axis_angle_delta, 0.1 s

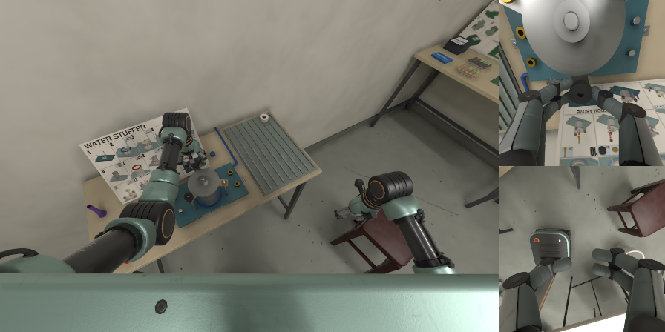R 351 -347 970, 1 1 -100, 7 -100 0, 26, tips 0 -22 130, 12 21 131, -12 21 131. L 578 227 956, 0 0 -100, -35 94 0, 24, tips 0 21 145, 12 -20 147, -12 -20 146. Base. Head 0 57. Camera 123 -1 1654, 54 0 -84, 0 -100 0

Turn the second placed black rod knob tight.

right position: 0.0 0.0 0.0; gripper: 2.6; thumb: 0.0 -0.1 0.1; index: 0.0 0.0 0.0; middle: 0.0 0.0 0.0
left position: 0.2 0.1 0.0; rotation: 0.00 0.00 -1.00 27.5; gripper: 0.9; thumb: 0.0 -1.4 -0.6; index: 0.0 1.2 -0.4; middle: 0.0 1.1 -0.4
base: 0.0 0.0 0.0
